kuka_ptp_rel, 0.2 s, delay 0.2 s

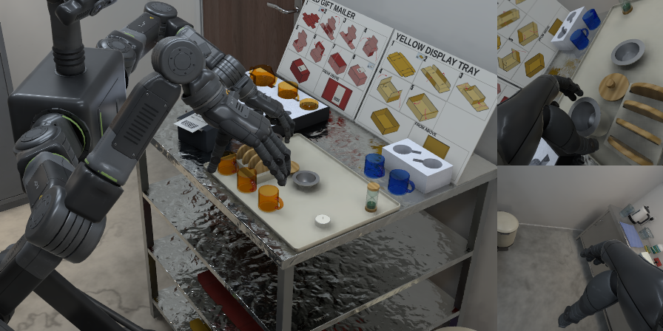R joints 110 63 -58 99 -96 106 -148, 428 -357 415, 0 0 -100, 100 0 0, 96, tips 15 -12 123, 21 106 124, 4 106 125, -13 107 122, -28 104 102. L joints 69 86 -81 129 45 -55 61, 405 351 69, 6 0 -100, -100 -6 -6, 76, tips 15 -1 124, 24 -92 125, 6 -92 125, -10 -40 66, -21 -39 59. Torso joints 307. Base. Camera 550 -1325 1036, -10 84 -53, 99 12 0

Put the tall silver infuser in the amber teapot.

L: PTP_REL {A1 0.02, A2 0.01, A3 0.02, A4 0.00, A5 0.05, A6 -0.01, A7 -0.03}
L: GRIP(59.5)
L: SET_thumb({thumb_x 0.1, thumb_y -3.6, thumb_z 0.0})
L: SET_index({index_x 0.0, index_y 4.1, index_z 0.0})
L: SET_middle({middle_x 0.0, middle_y 4.0, middle_z 0.0})
